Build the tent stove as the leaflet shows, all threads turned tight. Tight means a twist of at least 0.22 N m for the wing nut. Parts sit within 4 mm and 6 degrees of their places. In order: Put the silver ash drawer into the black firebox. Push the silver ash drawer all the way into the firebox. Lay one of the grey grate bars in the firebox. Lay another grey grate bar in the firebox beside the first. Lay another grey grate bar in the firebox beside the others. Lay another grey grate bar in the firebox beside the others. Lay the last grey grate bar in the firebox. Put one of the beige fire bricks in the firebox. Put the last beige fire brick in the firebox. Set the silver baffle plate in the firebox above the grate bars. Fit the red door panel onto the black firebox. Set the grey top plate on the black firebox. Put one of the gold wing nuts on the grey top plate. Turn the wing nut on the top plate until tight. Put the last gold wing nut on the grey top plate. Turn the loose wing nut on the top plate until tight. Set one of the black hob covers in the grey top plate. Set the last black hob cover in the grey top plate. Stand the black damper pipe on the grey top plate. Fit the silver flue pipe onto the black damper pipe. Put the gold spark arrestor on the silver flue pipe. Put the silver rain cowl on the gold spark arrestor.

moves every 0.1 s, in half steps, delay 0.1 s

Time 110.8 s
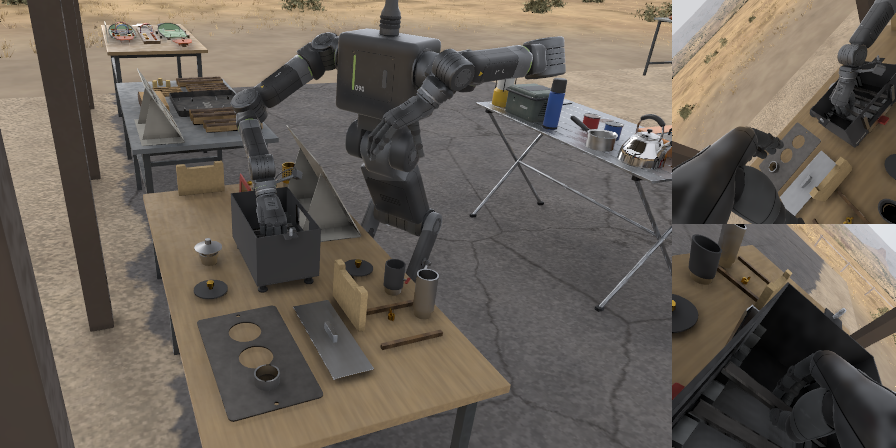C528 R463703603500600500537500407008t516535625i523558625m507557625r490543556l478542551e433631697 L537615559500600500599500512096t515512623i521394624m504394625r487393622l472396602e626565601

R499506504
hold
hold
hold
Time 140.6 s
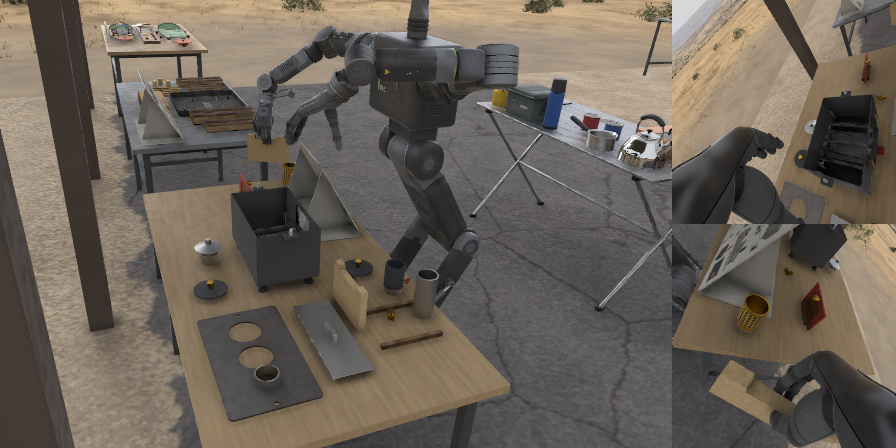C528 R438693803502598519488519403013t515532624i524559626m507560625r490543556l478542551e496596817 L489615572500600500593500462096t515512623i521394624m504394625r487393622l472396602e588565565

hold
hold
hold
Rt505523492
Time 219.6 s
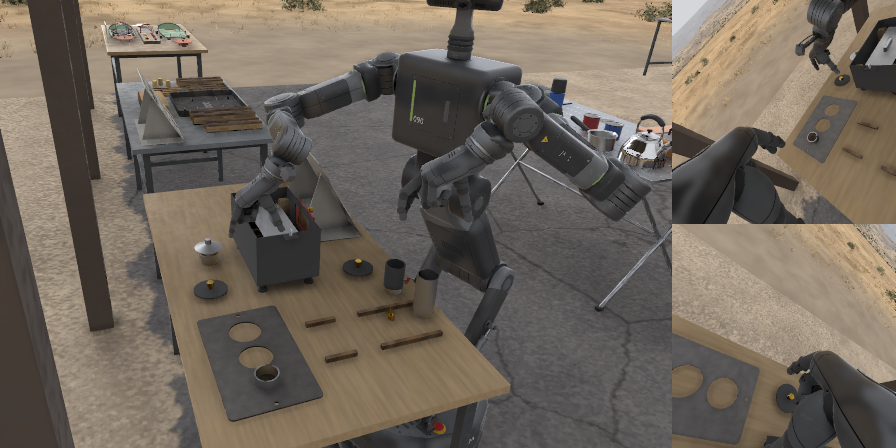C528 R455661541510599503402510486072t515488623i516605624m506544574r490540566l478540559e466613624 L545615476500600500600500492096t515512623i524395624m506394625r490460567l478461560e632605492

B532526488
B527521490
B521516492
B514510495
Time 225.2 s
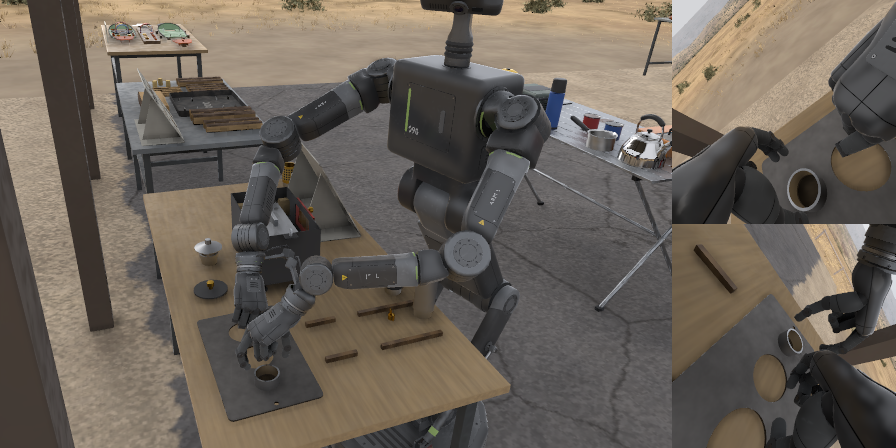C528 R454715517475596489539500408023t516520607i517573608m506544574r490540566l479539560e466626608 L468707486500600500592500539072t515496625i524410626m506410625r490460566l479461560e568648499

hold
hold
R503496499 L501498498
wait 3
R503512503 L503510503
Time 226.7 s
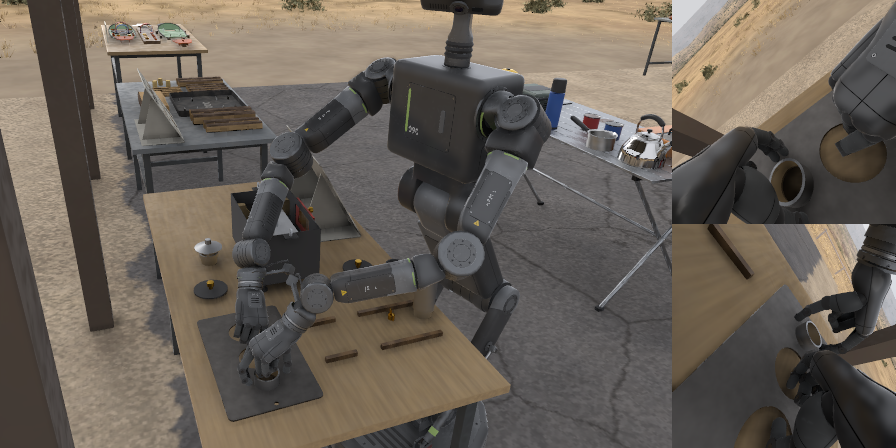C528 R454727518475596489539500408023t516520607i517573607m506544574r490540566l479539560e473636606 L468719486500600500592500539072t515496625i524410626m506410625r490460566l479461560e567650503

hold
hold
Ri500501502
R502508505i500502502
hold
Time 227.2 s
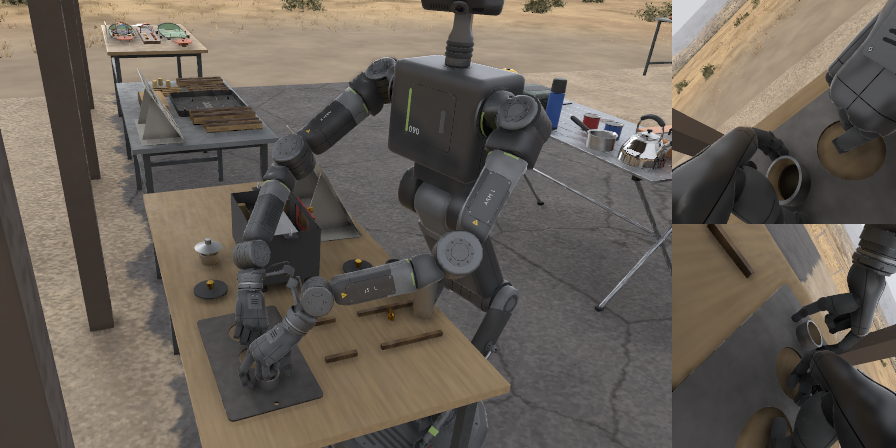C528 R454727517475596489539500408023t516520606i517573606m506544574r490540566l479539560e475637605 L468721486500600500592500539072t515496625i524410626m506410625r490460566l479461560e566650504

Ri499502503 Lt500499500i500502500m500503500
Rt501500501 Lt500497500i500504500m500505500
Ri499503503 Lm500505500
Lt500497500i500504500m500505500
Ri499503503 Lt500497500i500504500m500505500
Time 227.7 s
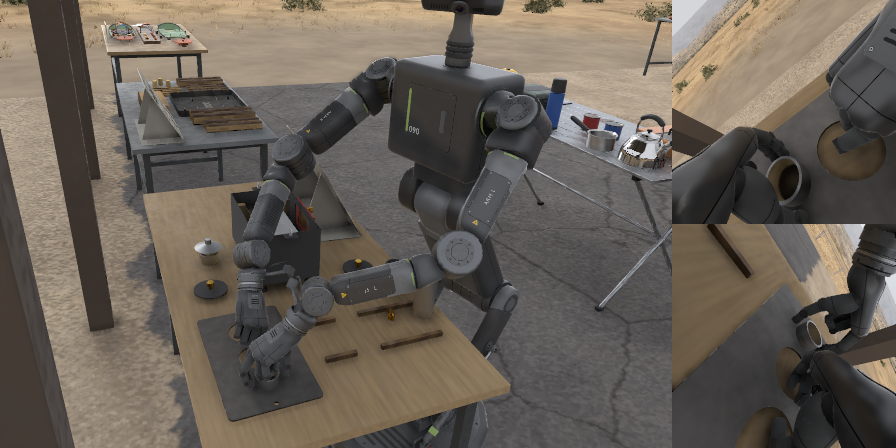C528 R454727517475596489539499408023t516521606i517573607m506544574r490540566l479539560e475637605 L468721486500600500592500539065t515494625i524414626m506415625r490460566l479461560e566650504

Lt500497500i500504500m500505500
Lt500497500i500504500m500505500
Ri499504504 Lt500497500i500505500m501500500
Lt500496500i500505500
Rt501499501 Lt500496500i500500499
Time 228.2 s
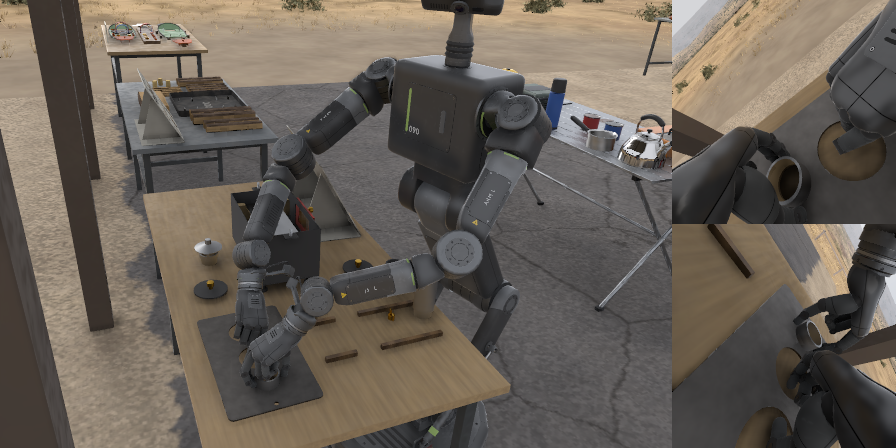C528 R454727517475596489539499408023t516521606i517572607m506544574r490540566l479539560e474637605 L468721486500600500592500539056t515490625i524419626m506419626r490460566l479461560e566650504

Lt500496500i500499500
Ri499505503 Lt500496500m499500500
Lt500501500
Ri499506503 Lt501484497i499509499m499509498r500500499l500500499
Rt502499500 Lt502467491i498518497m500518495r500500497l500500497
Lt504455484i498524495m500523493l501500497
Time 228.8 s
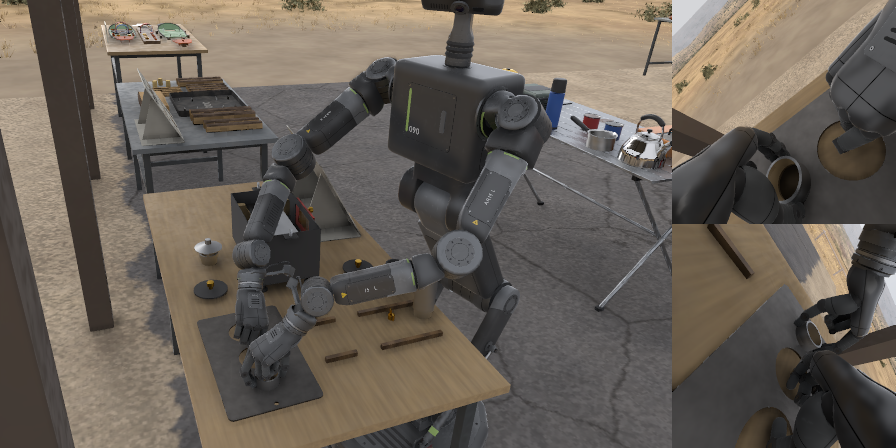C528 R454727517475596489539499408023t516521607i517572607m506544574r490540566l479539560e474637605 L468721486500600500592500539051t515485625i524419626m506419625r490460566l479461560e566650504

Lr500500497
Ri499506504 L500492500498500499500t504455483i498526494m499524492r500500497l501499498e498494493
L499488502496500499500m499524493l500500498
Rt500499501 L497482501494500498500t503456483r500500497l500500498
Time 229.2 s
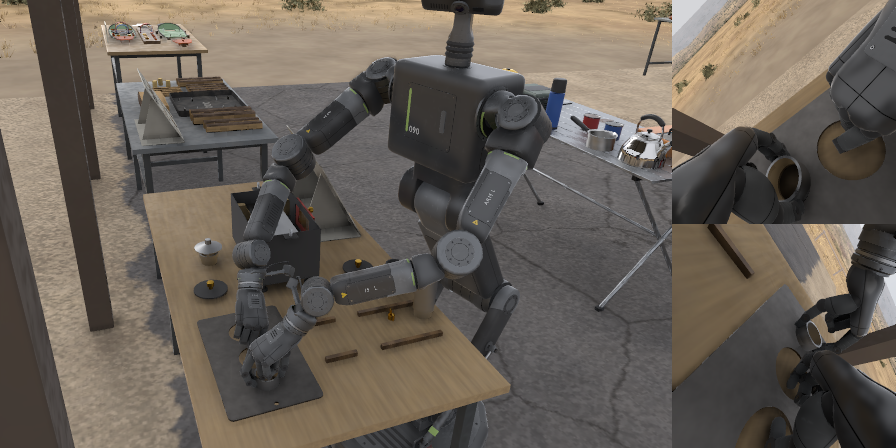C528 R454727518475596488539499408023t517520606i517573607m506544574r490540566l479539560e474637605 L468721486500600500592500539048t516483624i524420625m506420625r490460562l479461556e566650504

Ri499507504 L497476503494500498500l500500498
R500508504501500503500 L497472503494502500500r500499497l500499498
Ri498507504 L497472503494502500500
Rt499500500i498508504 L497478501t503455482i497525494l500499498
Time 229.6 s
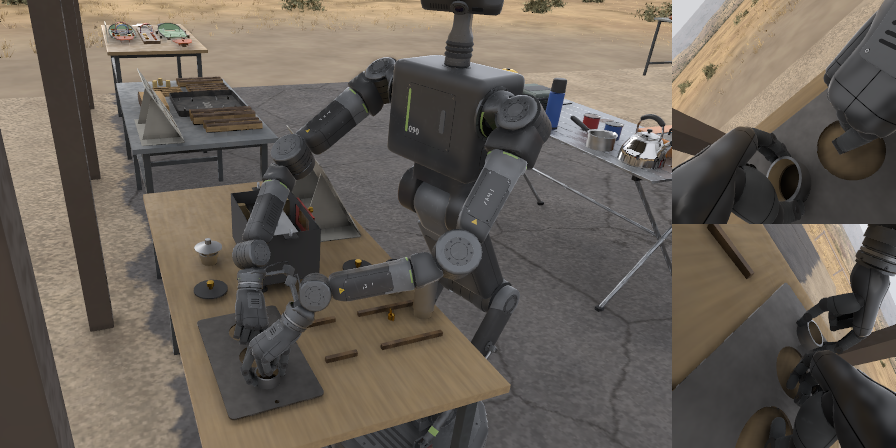C528 R454727517475596488539499408023t517520606i517573607m506544574r490540566l479539560e474637606 L468719487502600496592499539048t516483625i524421625m506421625r491460559l479460553e566649503

L497476501m500524492r499499498
hold
hold
hold
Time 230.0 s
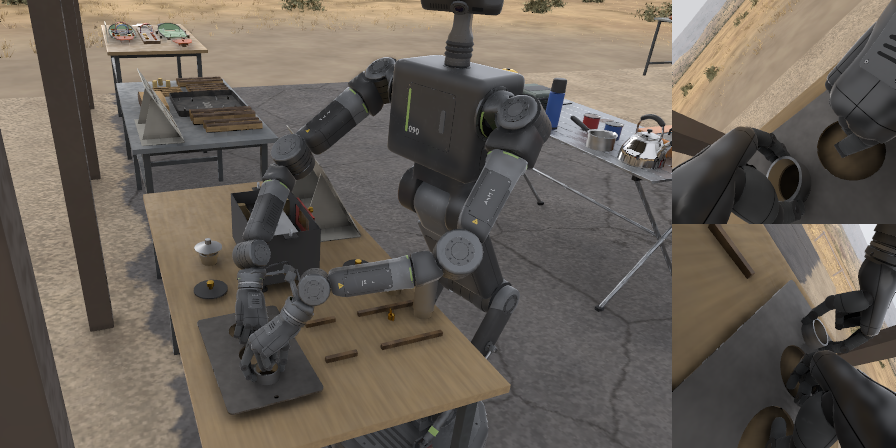C528 R454727517475596488539499408023t517520606i517573607m506544574r490540566l479539560e474637606 L468716487503600494592500539048t516483625i524421625m506421625r490458556l478459551e566649502

Rt500505500i500497502
Ri500496501
Ri501495500
Rt501503500i501495500
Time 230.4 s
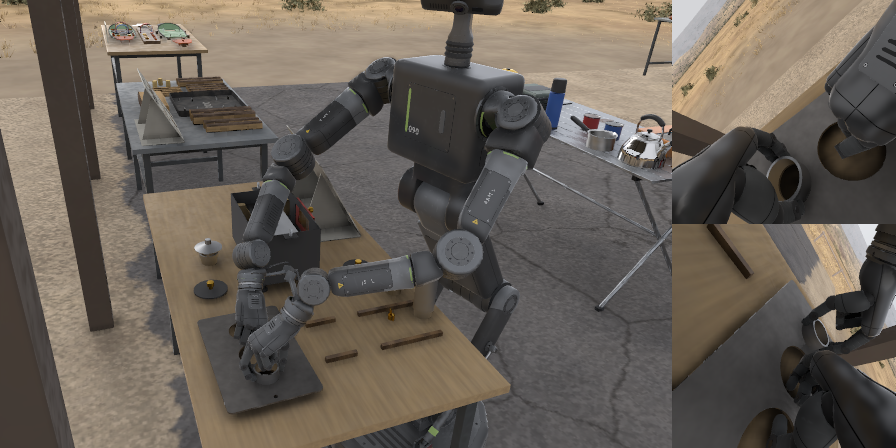C528 R454727517475596488539499408018t516524606i517570607m506544574r490540566l479539560e474637606 L468717487503600494592500539048t516483624i524421625m506421625r490458556l478459551e566649502

R501508509
Ri500496501
Rt500502501i500496502
Rt500503501
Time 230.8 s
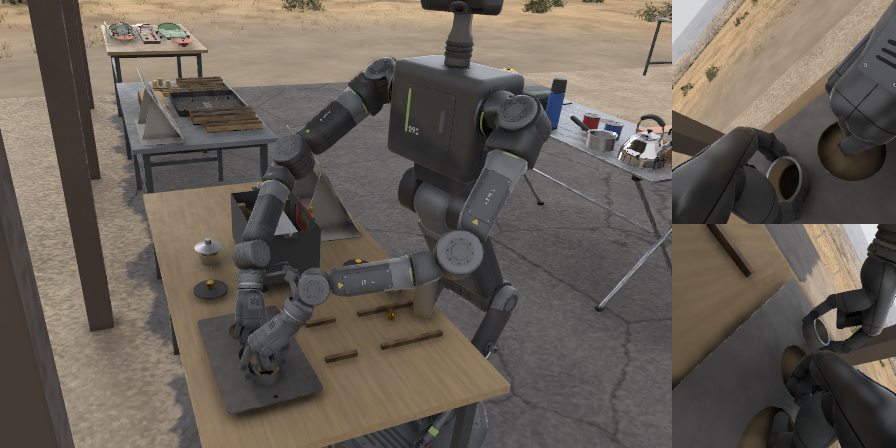C528 R454727517475596489539499408014t517526606i518566606m506544574r490540566l479539560e474637605 L468717487503600494592500539048t516483624i524421625m506421625r490458556l478459551e566649502

Rt501504500i500496501
Rt501504500i500496501 L501490503
Rt501501500
Rt500498500i500496501
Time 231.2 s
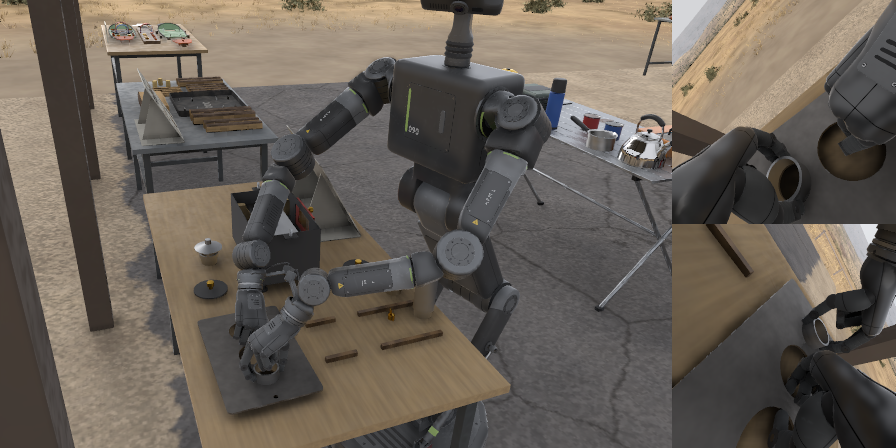C528 R454727517474596488539499408010t517529606i518563606m506544574r490540566l479539560e474637605 L468717487503600494592500539048t516483624i524421625m506420625r490458556l478459551e566649502

hold
Ri500496501
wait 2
Ri500496501
Rt501504500i501498500
Rt502513496i502490495m500500498r500500497l500500498
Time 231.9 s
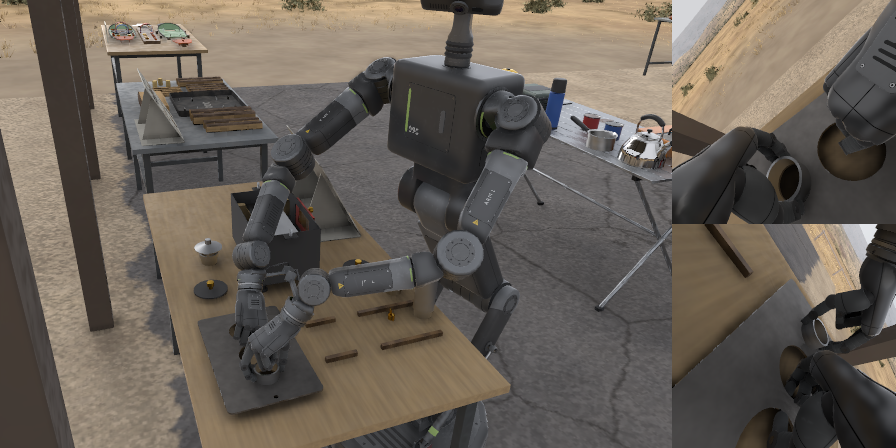C528 R454727517475596488539499408010t517526606i518560607m506544574r490540566l479539560e475637605 L468717487503600494592500539048t516483624i524421625m506420625r490458556l478459551e566649502

Rt503521490i504482489m500500497
R503504508t503522489i504480487m500500497r500500497l501500497 L499486502
R503498508504500501500t503522489i505478487m500500497r500500497 L500484500502500501500
R504490506506500502500m500500497r500500497l501501498e486478492 L500480500506500502500
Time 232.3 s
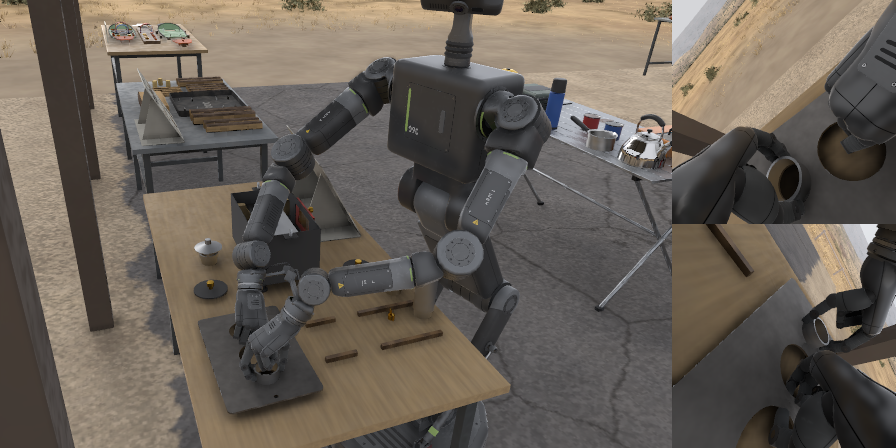C528 R454727517474596488539499408005t517531605i518560606m506544571r490540563l479540558e474637605 L468716487503600494592500539048t516483624i524421625m506421625r490458556l478459551e566649502

R504482506507500503500m500500497r500500497l500500498 L503478499507500503500
R503474503507500503500t503520489i504480487m500500497r500500497l500500498 L504480501507500503500
R501466498t502518490i503484490m500500497l500500498 L505482504506500502500
R501468496503500503500t503519489i504483489m500500497r500501497l500501498 L505484504
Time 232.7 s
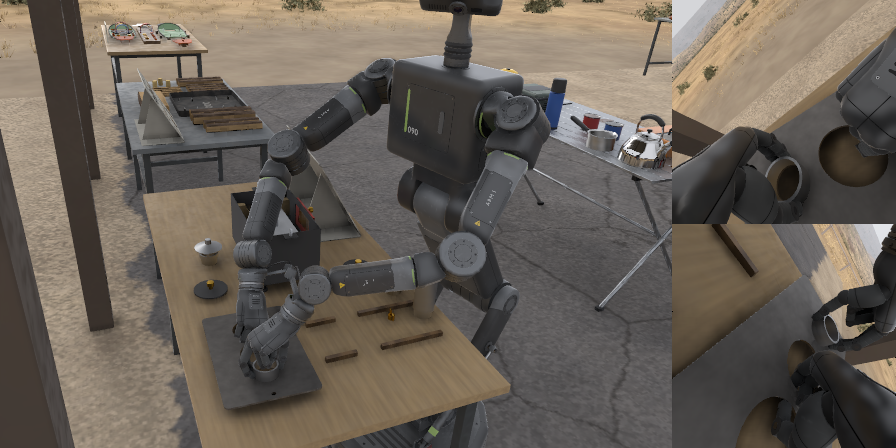C528 R454726518473596493539504408000t518539603i520550604m506544567r490540560l479540555e472633604 L468714486501600498592500539048t513483624i524421625m506420625r490458556l478459551e567649501

R505470498t503520486i504481486m500500497l500501498
R503476497500500500500t503522484i505480484m500501498l500501498
Rt503523483i505480483m500501498r499501499
Rt503524482i505479482l500501499
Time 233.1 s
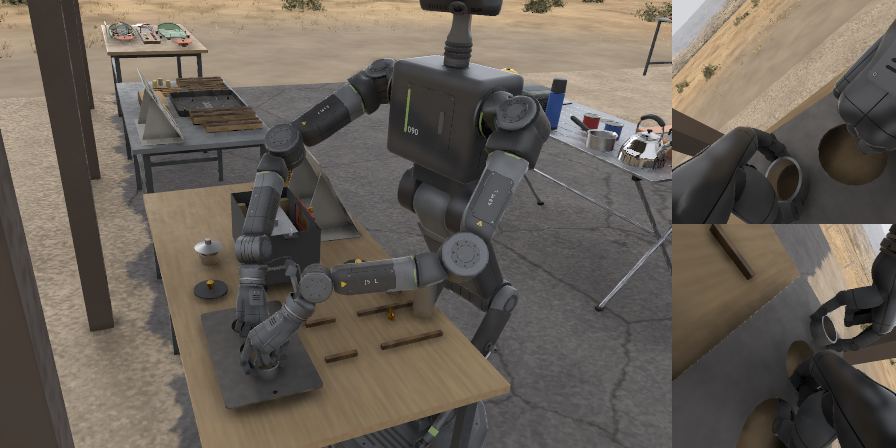C528 R454723518472596495539507408000t518539606i520549607m506544564r490541557l478541552e469629604 L468713486501600499592500539048t514483624i524421625m506420625r490458556l478459551e568649500

R503482497r500501499 L502492505
R503472497t504525481r500502499 L503482503
R503460497i506479481 L503470503
R503450499 L501458503
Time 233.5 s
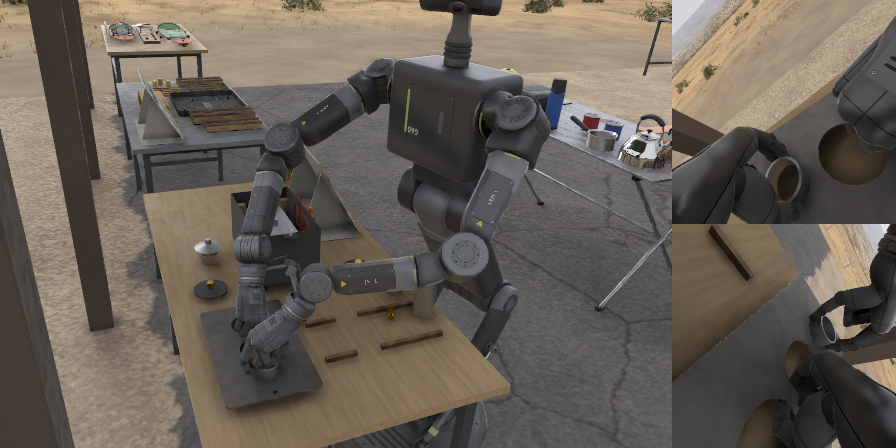C528 R454723518472596495539506408000t518539606i520549607m506545562r490542556l478542551e469629604 L468712486501600499592499539048t514483624i524421625m506420625r490458556l478459551e568649500

R503446499i506479480 L500452504
R501438498 L502444505
R503434499 L503440503
R503430499e477452504 L503436503
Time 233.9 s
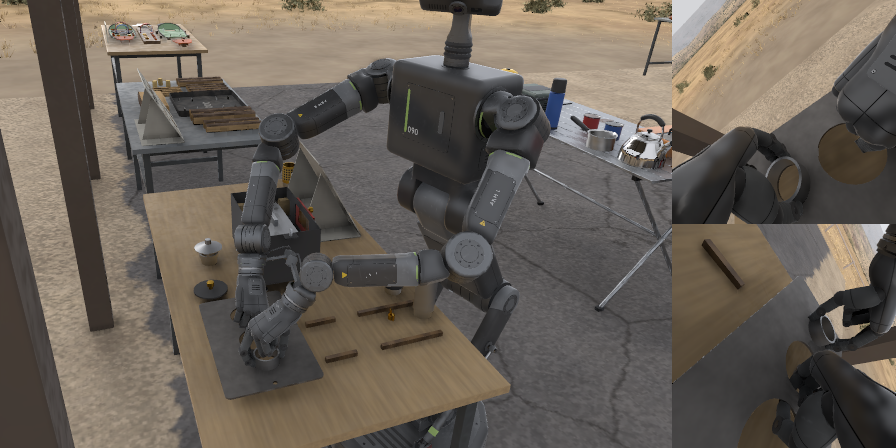C528 R454715518472596495539506408000t518540606i519549607m506545562r490543556l478542551e465622606 L468705486501600499592500539048t514483624i524421625m506420625r490458556l478459551e569647498

R503428499e479452505 L501436503
R503428499e481454504 L501436503
R503430499e483456504 L504438501t506455483r500498500l500499499
R503430499e485458505 L503438503
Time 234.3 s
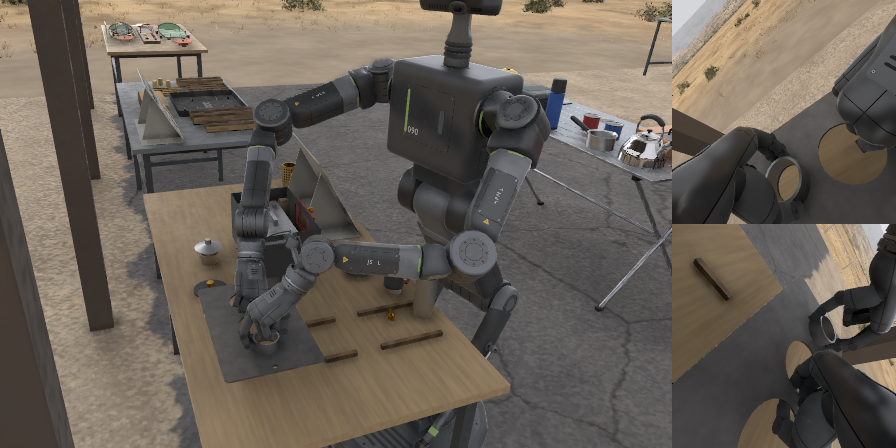C528 R454704518472596495539506408000t518540606i519549607m506545562r490543556l478542551e461613607 L468694486501600499592500539048t514483624i524421625m506420625r490458556l478459551e570645495

R503430499e486460508 L501436503
R504428500e487460510 L501436503
R504430501e489462506 L501436503
R504428500e491462507 L504436501
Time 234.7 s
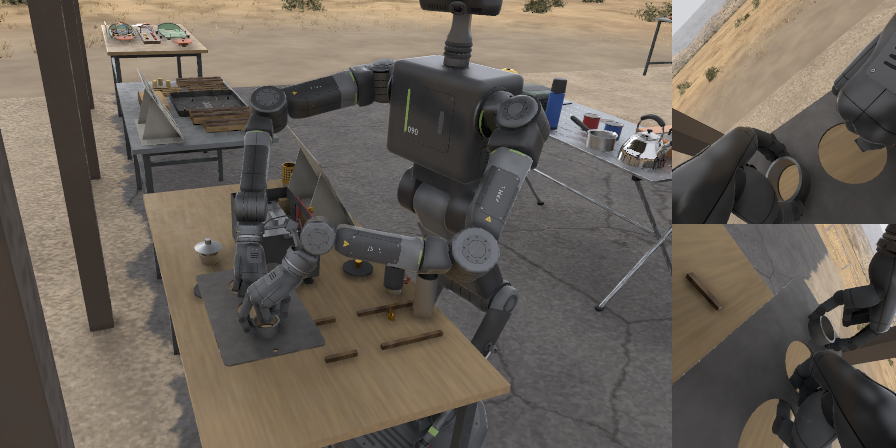C528 R454694518472596495539506408000t518540606i519549607m506545562r490543556l478542551e458605609 L468683486501600499592500539048t515483624i524421625m506421625r490456556l478458551e570642492

R503430499e492464510 L503438503
R503430499e493466508 L504438501
R504432501e494462510 L501438503
R504434501e495462507 L501438503
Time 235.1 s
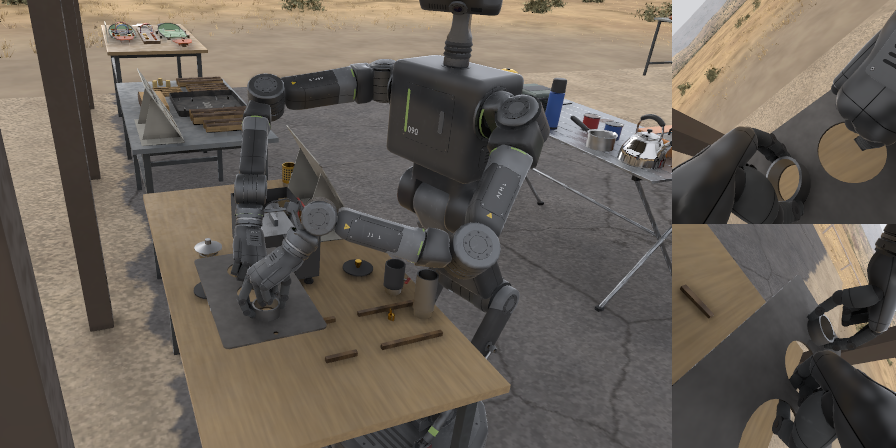C528 R454683518472596495539506408000t518540606i519549607m506545562r490543556l478542551e457598612 L468673486501600499592499539048t515483624i524421625m506421625r490456556l478458550e568639489

R504438501 L501442503
R504448501 L504454501
R504456500 L504462501
R504472501t504525481 L503476503e498488495
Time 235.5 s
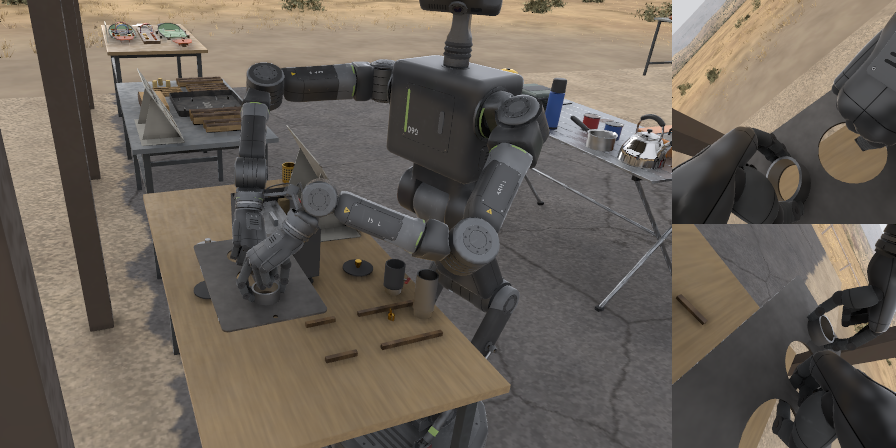C528 R454673518472596494539506408000t518540606i519549607m506545562r490543556l478542551e456592613 L468663486501600499592500539048t515483624i524421625m506421625r490456556l478458550e567635488

L501486503501500503500e500492496
R504488501
Rt504524482i506478480
hold
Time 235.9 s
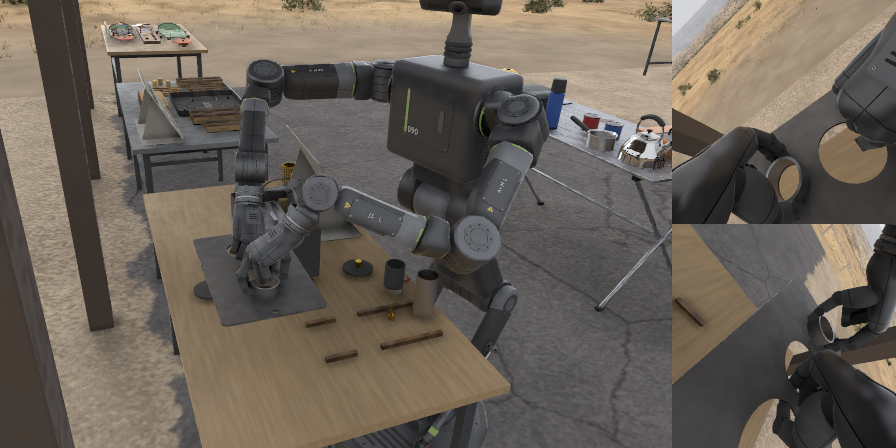C528 R454671518472596495539506408000t518540606i519549608m506545562r490543556l478542551e456591614 L468661486500600500592500539048t515483624i524421625m506421625r490456556l478458550e567634487

Ri506478479 B499499497
Rt504525481 B498496487
B496491472
L502490507 B493486456
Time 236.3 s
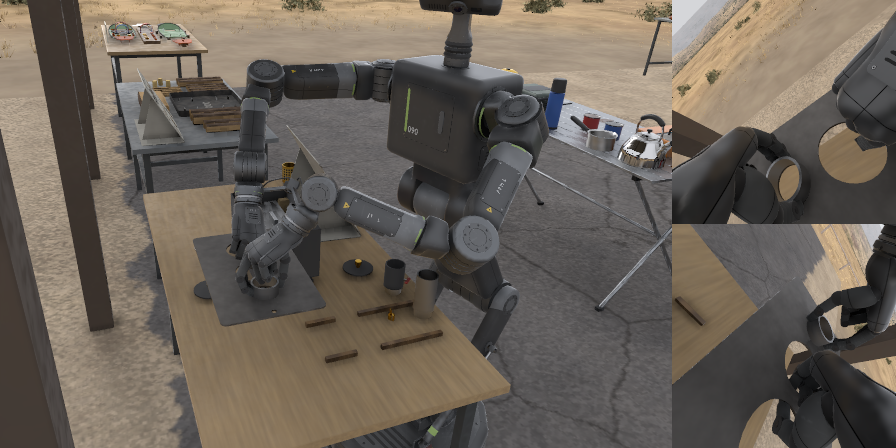C528 R453671520472596495537506407000t518540607i520549608m506545562r490543556l478542551e456591616 L467661487500600500593500538048t515483624i524421625m506421625r490456556l478458550e566634487

B490482443
B488480434
R504488506498500499500 B487477427
B487476423
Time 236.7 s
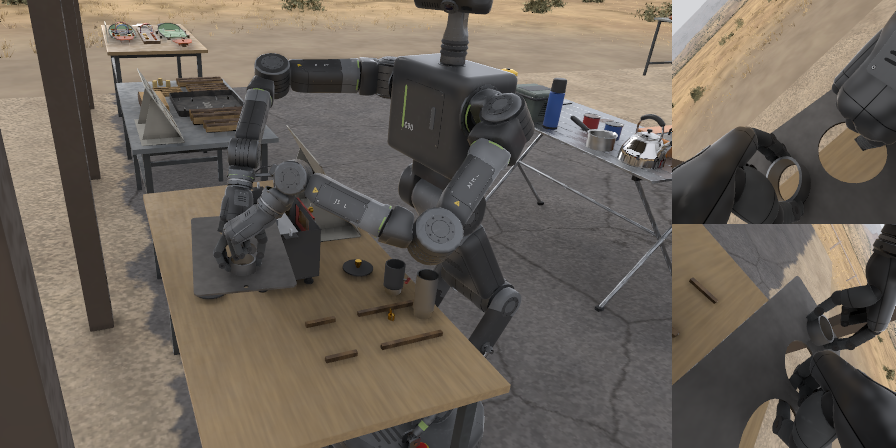C528 R442671547472596499523506403000t518540607i520549608m506545562r490543556l478542551e460591641 L451661512500600500597500523048t515483624i524421625m506421625r490456556l478458550e549634497

B486476422
B487478427
B488480433
B490482441
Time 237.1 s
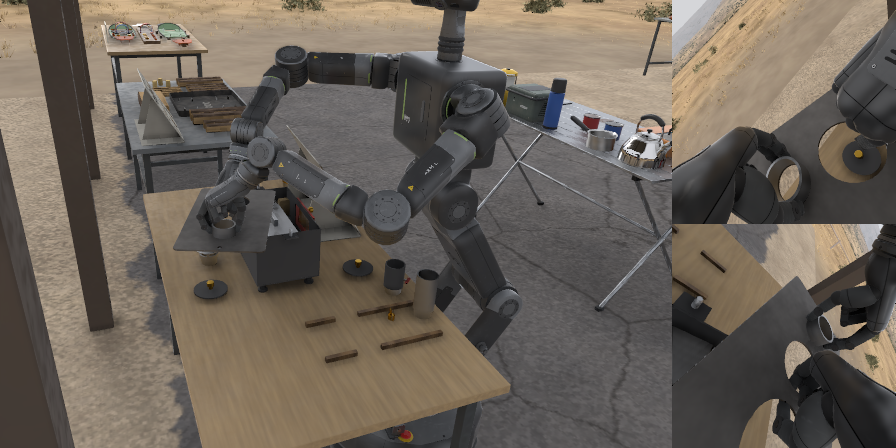C528 R434671587472596505502506400000t518540607i520549608m506545562r490543556l478542551e472591675 L436661551500600500600500502048t515483624i524421625m506421625r490456556l478458550e528634515

L503492497500500500500 B492486453
B495490468
B497495483
hold
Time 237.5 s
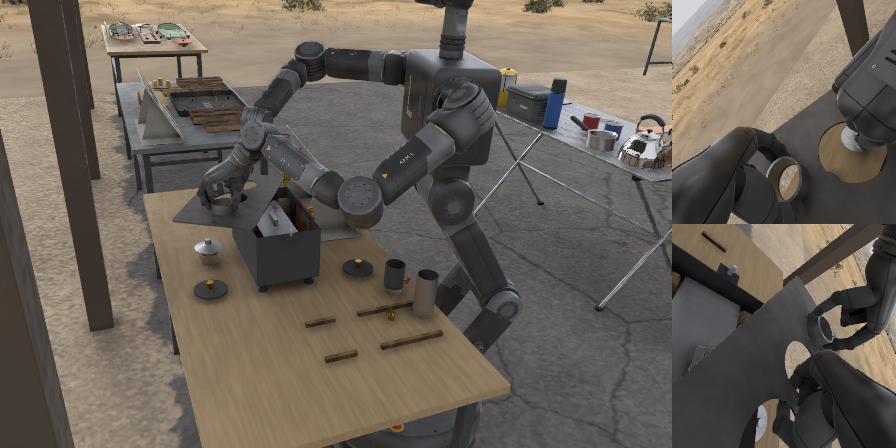C528 R434671614473596509487505401000t518540607i520549608m506545562r490543556l478542551e484591695 L431661578500600499599500487048t515483624i524421625m506421625r490456556l478458550e516634529

hold
hold
hold
hold
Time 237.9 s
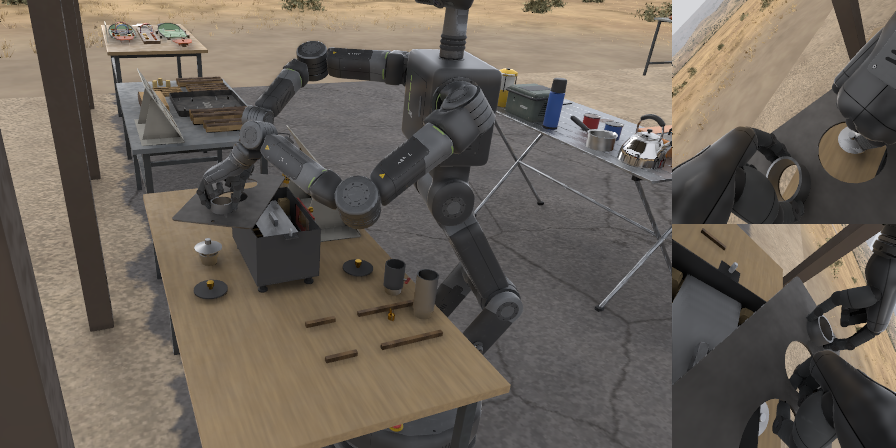C528 R434671614473596509487506401000t518540607i519549608m506545562r490543556l478542551e484591696 L430661579500600500599500487048t515483624i524421625m506421625r490456556l478458550e516634530

R511490504498504499500 L504488506500504500500
R516490502498510499500 L502488505500510500500t506454482
R523490502500514500500 L502490507500514500500
R523490502502516501500 L502492507500516500500
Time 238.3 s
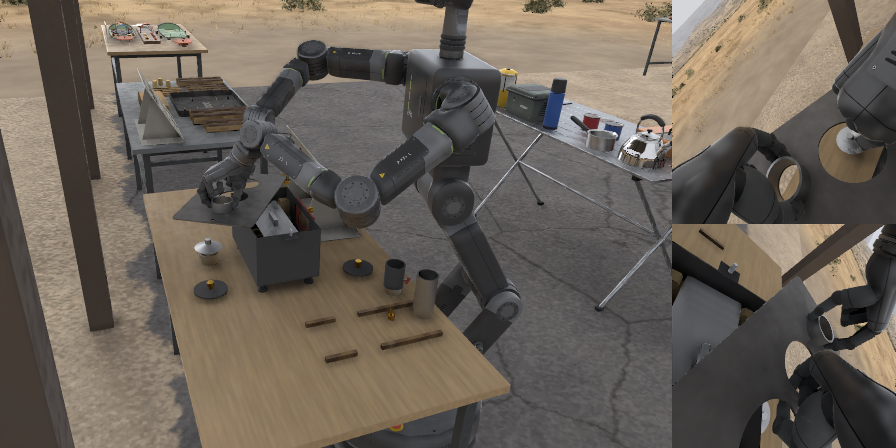C528 R435671615474596509484505401000t518540607i520549608m506545562r490543556l478542551e485590696 L430661580501600500599499484048t515483624i524421625m506421625r490456556l478458550e515633530

R526490504500520500500 L503492510500520500500
R528490505500522500500 L501490513501522503500
R530492505500522500500 L503492514502522501500
R528490505500522500500 L503494514500522500500
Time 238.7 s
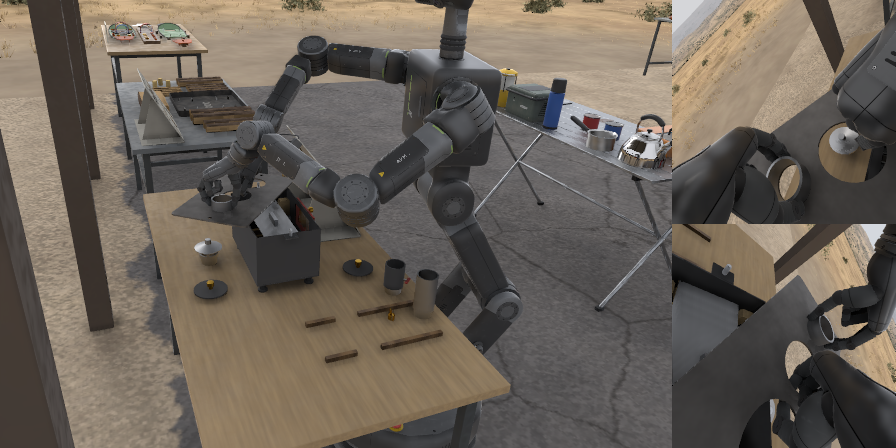C528 R439671616475596513472506404000t518540607i520549608m506545562r490543556l478542551e485587697 L430661581500600499596499471048t516483624i524421625m506421625r490456556l478458550e515633530

R529490503498522499500 L501492513500522500500
R529490503498522499500e500506500 L501492515500522500500
R529492503500522500500e501502503 L502492516502522501500
R527490502500522500500 L502492516502522501500
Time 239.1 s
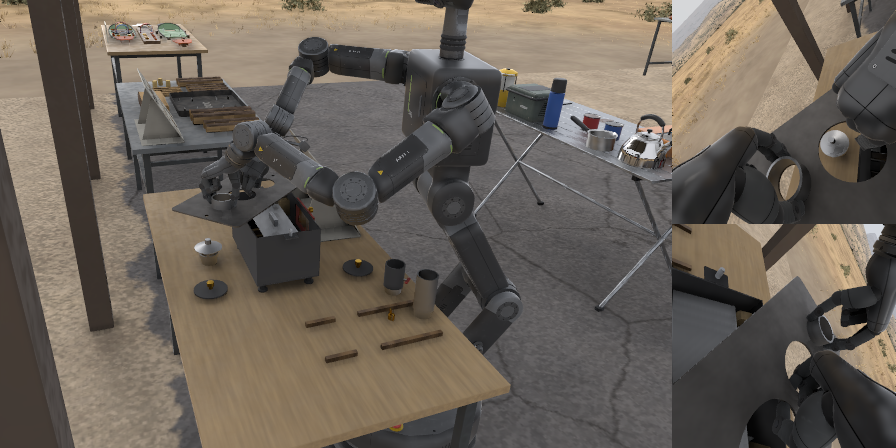C528 R444671617477596516458506409000t518540607i519549608m506545562r490543556l478542551e485589699 L430661584501600499590499457048t516483624i524421625m507421625r490456556l478458550e514632530

R528490500500522500500 L502492516502522501500
R528490500500524500500 L504490517500522500500
R528492500500522500500 L504492519500520500500
R526490499500522500500 L504492519500522500500
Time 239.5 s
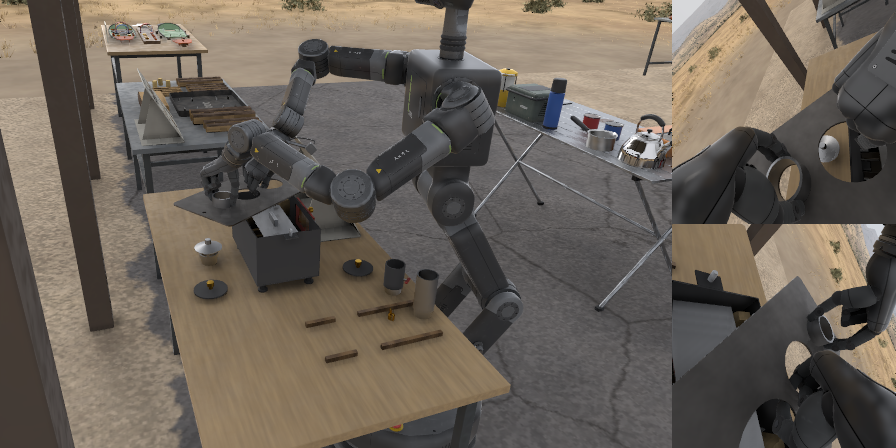C528 R449671618480596520445506417000t518540607i519549608m506545562r490543556l478542551e485590699 L430661587501600500583499444048t516483624i524421625m507421625r490456556l478458550e512631532

R524490499500522500500 L504492519502522501500
R524490499500522500500 L504492519502522501500
R524492499500522500500 L505492519500522500500
R525490497500522500500 L505492519500522500500
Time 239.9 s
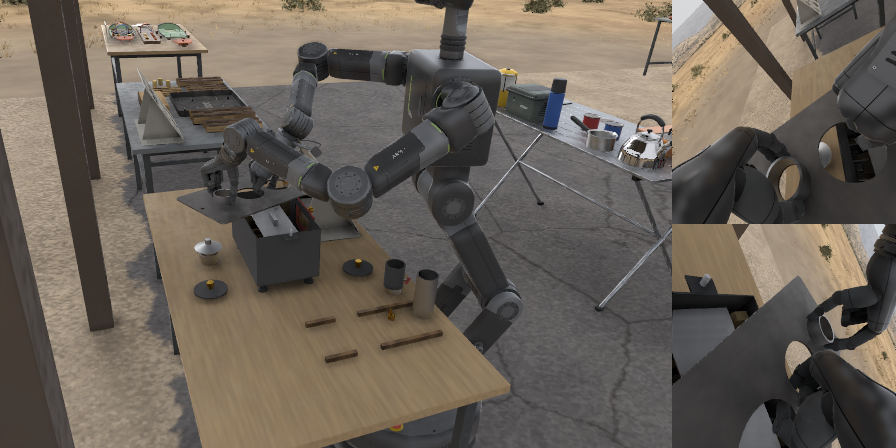C528 R453671618484596523433506426000t518540607i519549608m506545562r490543556l478542551e485592698 L429661591501600500574499432048t516483624i524421625m507421625r490456556l478458550e511630534

R525490497500522500500 L505492519500522500500
R525490497500522500500 L505492519502522501500
R523490496500522500500 L507492520502522501500
R523492496500522500500e495506479 L507492520500522500500
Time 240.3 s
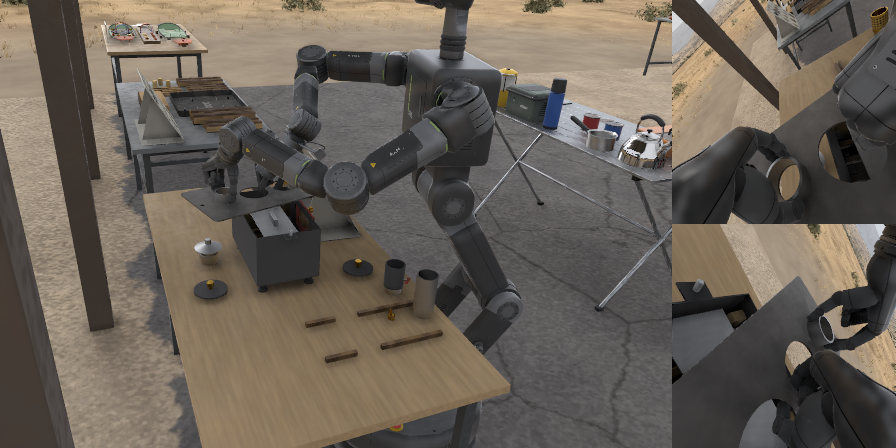C528 R457671618488596525423507437000t518540607i519549608m506545562r490543556l478542551e484594696 L430661594501600500563499422048t516483624i524421625m507421625r490456556l478458550e509628537

R523492496500522500500e495504479 L507492520500520500500
R522492498500522500500e495502479 L507492520500520500500
R519496496500520500500e495506479 L508498518500520500500
R517500496500518500500e496510481 L507502516500518500500
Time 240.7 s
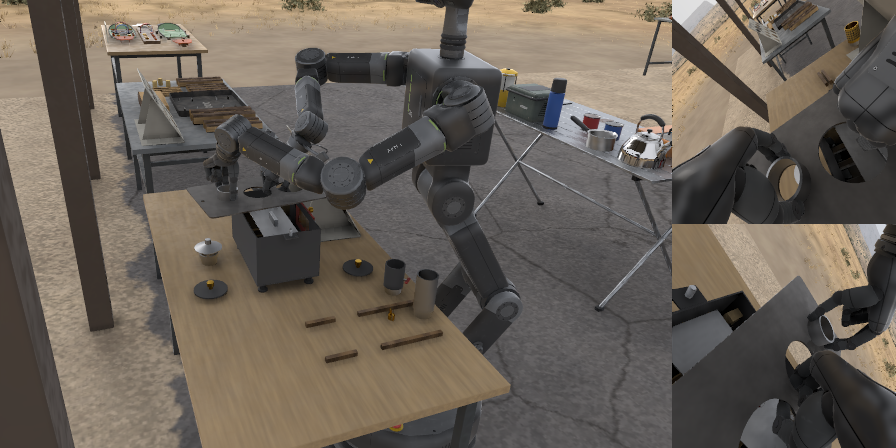C528 R461671617492596527414507449000t518540607i519549608m506545562r490543556l478542551e484595692 L431661598501600500551499414048t516483624i524421625m507421625r490456556l478458550e507627540

R514506497500514500500e497510480 L507506516502514501500
R512508496499512502500e498514482 L506510511502510501500
R510512497e499512491 L506514507500506500500
R507512498e500512494 L505514504500504500500
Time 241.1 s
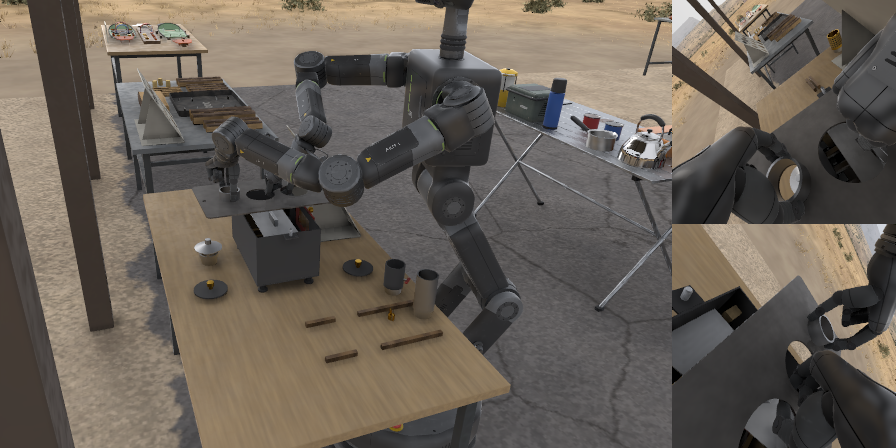C528 R464673617495596528409507459000t518540607i519549608m506545562r490543556l478542551e483598688 L431664601501600500541500409048t516483624i524421625m507421625r490456556l478458550e506627543

Re500506496
L504498501
R503490499 L503492499
hold
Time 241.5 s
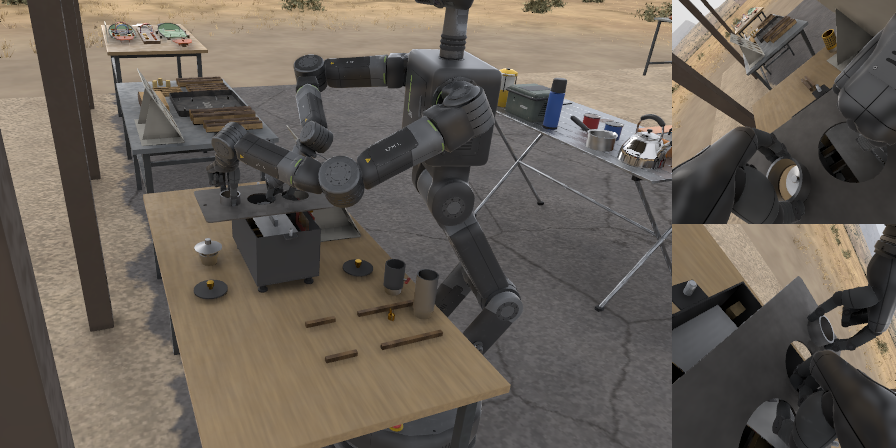C528 R464676617495596528409507460000t518540607i519549608m506545562r490543556l478542551e483600688 L431666602501600500539499408048t516483624i524421625m507421625r490456556l478458550e506628544

hold
R503502499 L503502499
R501512496 L501512498
R501520496500500500500 L501522496
R502520494 L501522496
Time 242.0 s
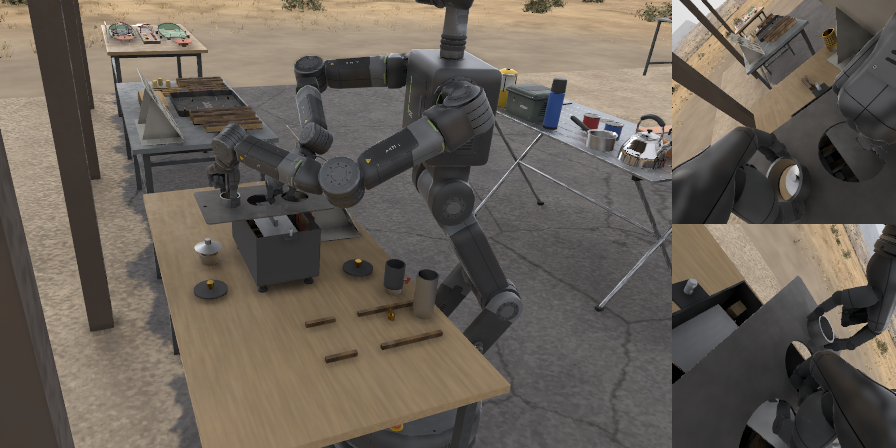C528 R464678617495596528409507460000t518540607i519549608m506545562r490543556l478542551e483601687 L431668601501600500540499408048t516483624i524421625m507421625r490456556l478458550e507628544

R503518497 L503522497
R503516497e501512492 L503516499
R503510499e500506494 L502512501
R503506499e500504494 L502506501
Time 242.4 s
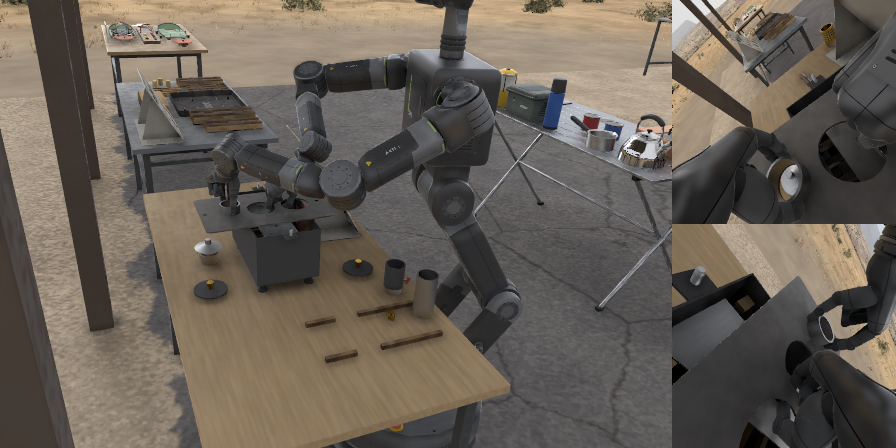C528 R464683616495596528409507460000t518540607i519549608m506545562r490543556l478542551e483604686 L431674601501600500539499408048t516483624i524421625m507421625r490456556l478458550e507630545

Re501504498 L504502501
R504494500
hold
hold
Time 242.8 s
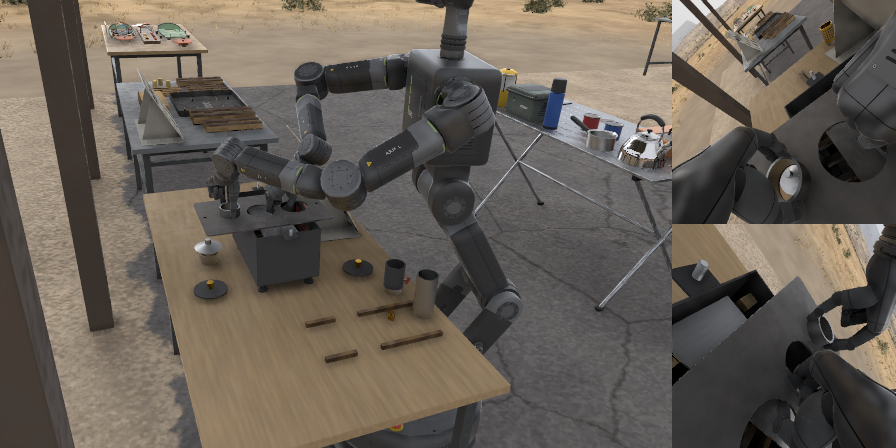C528 R464685616495596528409507460000t518540607i519549608m506545562r490543556l478542551e484605685 L431676601501600500539500408048t516484624i524421625m507421625r490456556l478458550e508631545

R504500501501500498500t503520487i505482485 L502502501t503464489i498518496m499519494
Rt501507496i502493496 Lt501487498i499506499m500507498
Rt500499500i500500501 L503502499t500501500i500499500m500499500
Rt500499500i500501501 Li500498500
Rt500498500i500501500 L503502499t500501500i500498500m500498500
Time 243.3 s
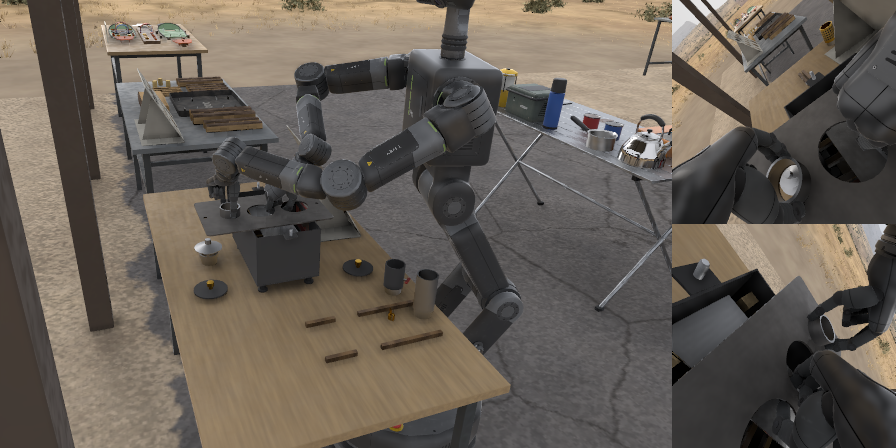C528 R464685616496596529409508460000t518539607i519550609m506545562r490543556l478542551e484605685 L431676601501600500539500408050t516485624i524420625m507420625r490456556l478458550e507631546

Rt500498499i500502499 Lt500501500i500498500m500498500
Rt500495500i499506499m500500502r500499501l500499501 Lt500505499i500495500m500495500r500501501l500501501
Rt500490501i498515499m500499506r500500503l500500503 Lt500511499i500490500m500490500r500500503l501503503
Rt499487500i498517499m500498507r500499504l500499504 Lt499510500i499489500m500487500r500501504l500501504
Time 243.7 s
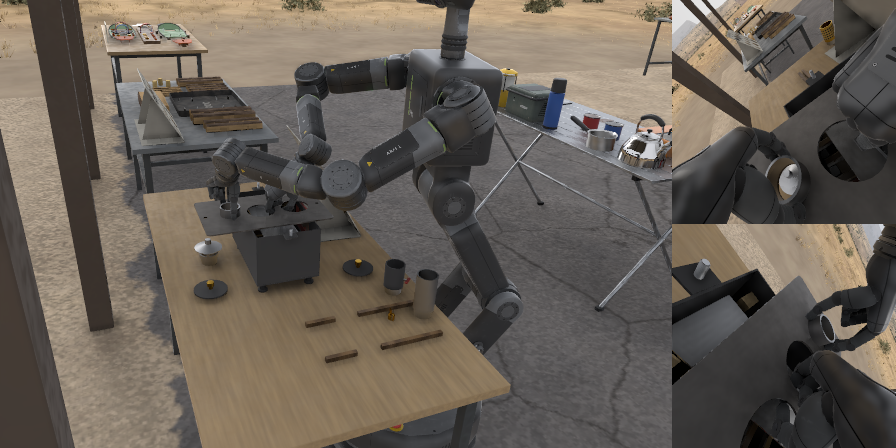C528 R464685616496596528409508460000t517536607i519553608m506545563r490543556l478542551e484605686 L431676601501600500540500408056t516488624i525417625m507417625r490457556l478458551e508631546

Rt499486501i498516500m500499507r500498507l501497504 Li499495500m500489500r500504504l500501503
Ri499509500m500500506l501497504 Lt500501501i499500500m500492500r500502505l501501505
Rt500497499r500500503 Lt500499500i500502500r500499503l501501504
Ri500501500r500500502 Lm499498500r500499503l501500504
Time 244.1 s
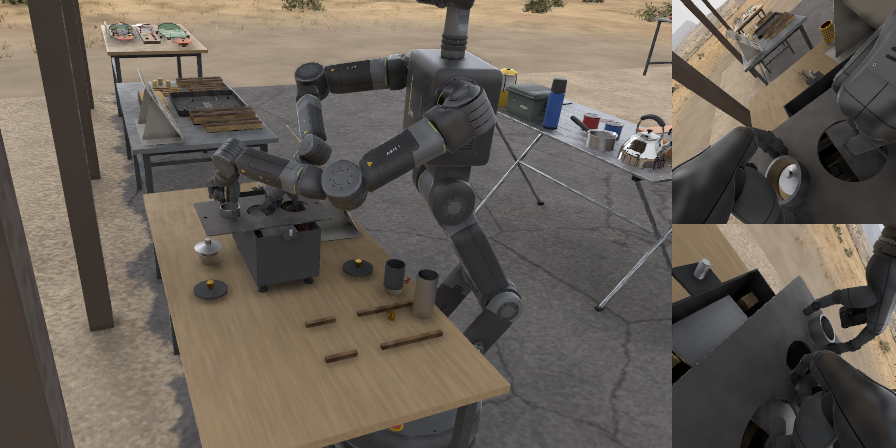C528 R464685616496596528409508460023t517520608i517573608m506543572r490541563l478539557e484605686 L431676601501600500540500408078t515498624i524408625m507403625r490460562l478461556e508631546

Rl500500502 Li500501500m499500500r500500502l500500502
Rm500500501 Lm499501500r500501502
Rr500499501 Lm500502500
L502496501m500503500
R502488501 L502486501m500503500
R502476501 L502474501m500503500
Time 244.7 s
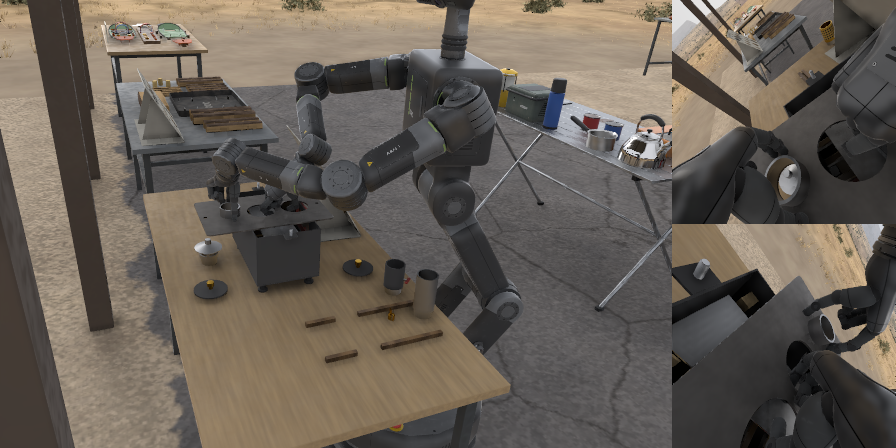C528 R464685616496596528409508460023t517520606i516574608m506543574r490540566l478538559e484605686 L431676601501600500540500408076t515497624i524409625m506403625r490459566l478461559e508631546

R500462500e497476503 L503462499m501503500
R502458501e497474503 L504456500m501504500
R502454501e497470503 L503452499m500504500
R503454499 L502452501
